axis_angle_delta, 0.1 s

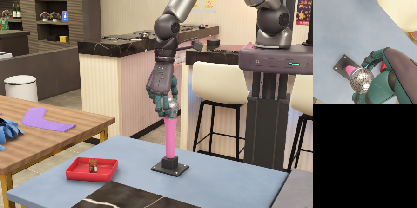R 463 -259 218, -47 5 -88, 88 -10 -47, 58, tips 15 10 125, 23 83 125, 6 83 126, -10 40 66, -21 39 59. Base. Camera 1532 87 548, -90 -33 -28, -34 94 0

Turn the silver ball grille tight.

position: -0.1 0.2 0.0; rotation: 0.01 -0.01 1.00 36.5; gripper: 5.8; thumb: 0.0 0.0 0.0; index: 0.0 0.0 0.0; middle: 0.0 0.0 0.0; ring: 0.0 0.0 0.0; little: 0.0 0.0 0.0
base: 0.0 0.0 0.0
